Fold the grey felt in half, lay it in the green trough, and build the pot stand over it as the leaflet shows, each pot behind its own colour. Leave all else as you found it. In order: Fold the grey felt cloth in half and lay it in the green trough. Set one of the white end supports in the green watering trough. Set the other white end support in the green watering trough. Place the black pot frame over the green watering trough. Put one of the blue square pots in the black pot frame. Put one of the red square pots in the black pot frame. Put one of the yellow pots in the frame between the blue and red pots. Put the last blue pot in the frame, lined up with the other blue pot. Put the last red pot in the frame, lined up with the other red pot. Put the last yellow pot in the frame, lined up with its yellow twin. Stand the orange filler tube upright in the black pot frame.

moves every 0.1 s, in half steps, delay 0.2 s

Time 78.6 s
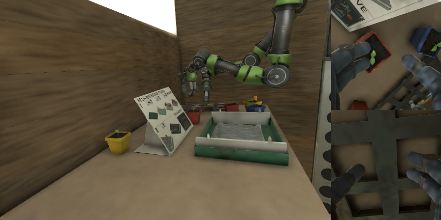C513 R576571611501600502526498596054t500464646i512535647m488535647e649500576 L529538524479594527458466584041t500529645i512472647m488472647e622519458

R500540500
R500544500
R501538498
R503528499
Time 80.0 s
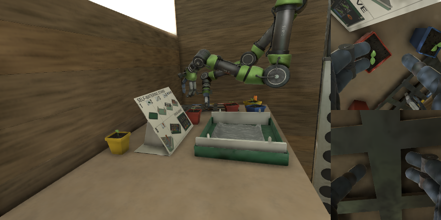C513 R576582611501600502526498596041t500470646i512529647m488529647e646497578 L529538524479594527458466584041t500529645i512472647m488472647e622519458

R501500498t500511496i500492497m500492497
Rt500520492i500486495m500486495
Rt500523490i500483494m500483494
Rt500523491i500482494m500481494
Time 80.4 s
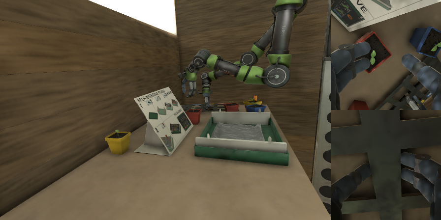C513 R576582611501600502527498596033t500475645i512525646m488525646e646497578 L529538524479594527458466584041t500529645i512472647m488472647e622519458

Ri500481494
hold
R503496499
R503494499
R503488499
R504476500500502500500
R508460502500504500500
R516446509498510499500
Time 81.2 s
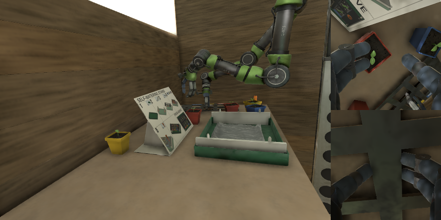C513 R576582611501600502527498596032t500476645i512525646m488525646e646497578 L528538524479594527458466584041t500529645i512472647m488472647e622519458

R526438514496518498500
R540426519493526496500
R550420521493532496500
R558418515494538494500
